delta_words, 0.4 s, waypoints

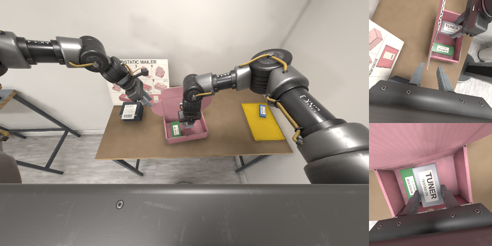R 22 593 384, -3 98 20, 98 0 19, 51. L -179 471 432, 41 91 8, 19 0 -98, 33. Base. Head 0 57. Camera 700, 0 84 54, 100 0 0

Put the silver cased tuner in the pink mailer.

R left 1 down 37 close 7 L right 0 B500500500
